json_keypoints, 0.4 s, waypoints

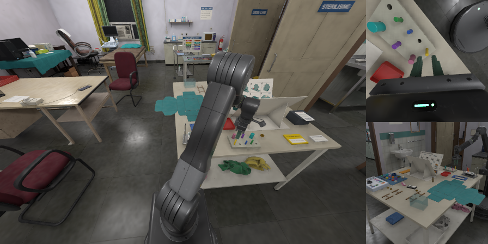R 426 -394 109, 0 0 -100, -79 61 0, 22. Base. Head -4 40. Camera -84 -8 674, 76 -5 -64, -7 -100 0
{"arm": {"points": [426.2, -394.2, 229.2, 443.3, -407.0, 109.2, 409.6, -381.2, 109.2]}, "base": [0.0, 0.0, 0.000], "head": [-0.070, 0.700]}

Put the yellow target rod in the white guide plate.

{"arm": {"points": [427.9, -392.9, 182.2, 445.1, -405.8, 62.3, 411.4, -380.1, 62.2]}, "base": [0.0, -0.1, 0.000], "head": [-0.068, 0.699]}
